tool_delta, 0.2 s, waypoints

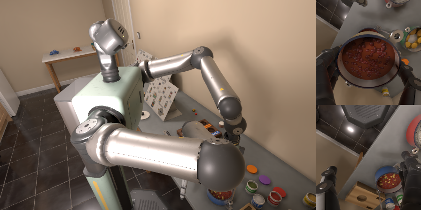R 84 734 466, -1 100 0, 41 0 91, 126, tips 0 -76 145, 23 74 147, 0 74 147, -23 74 146. L 251 650 479, 0 100 0, 51 0 86, 115, tips 0 67 145, 23 -61 147, 0 -65 147, -23 -61 147. Base. Camera 1665, -4 55 84, 100 7 0

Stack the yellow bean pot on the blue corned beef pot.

R500500500t500500500i500500500m500500500r500500500 L500500518500500500485t500462502i500519501m500524503r500526502 B500500500
